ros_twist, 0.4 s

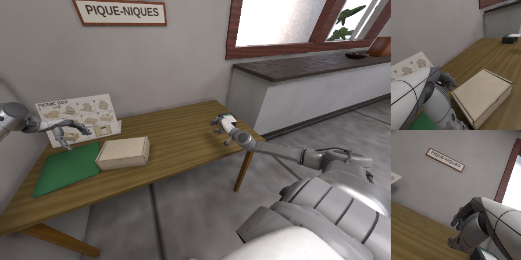R 606 -511 954, 73 5 -68, 68 -19 71, 24, tips 15 31 134, 25 71 136, 6 71 135, -11 71 131. L 811 155 1031, -18 -25 -95, -78 63 -2, 87, tips 10 1 134, 25 -103 136, 6 -103 135, -11 -103 131. Base. Head -34 38. Camera 127 -50 1453, 65 -44 -62, -56 -83 0

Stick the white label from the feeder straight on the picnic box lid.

right_twist: {linear: {x: -0.010, y: -0.216, z: 0.021}, angular: {x: -0.22, y: -0.07, z: -0.50}}
right_gripper: {position: 0.024}
right_thumb: {thumb_x: 0.000, thumb_y: 0.000, thumb_z: 0.000}
right_index: {index_x: 0.000, index_y: 0.000, index_z: 0.000}
right_middle: {middle_x: 0.000, middle_y: 0.000, middle_z: 0.000}
right_ring: {ring_x: 0.000, ring_y: 0.000, ring_z: 0.000}
left_twist: {linear: {x: 0.000, y: 0.000, z: 0.000}, angular: {x: 0.00, y: 0.00, z: 0.00}}
left_gripper: {position: 0.087}
left_thumb: {thumb_x: 0.000, thumb_y: 0.000, thumb_z: 0.000}
left_index: {index_x: 0.000, index_y: 0.000, index_z: 0.000}
left_middle: {middle_x: 0.000, middle_y: 0.000, middle_z: 0.000}
left_ring: {ring_x: 0.000, ring_y: 0.000, ring_z: 0.000}
cmd_vel: {linear: {x: 0.000, y: 0.000}, angular: {z: 0.000}}
head: {pan: 0.00, tilt: 0.00}
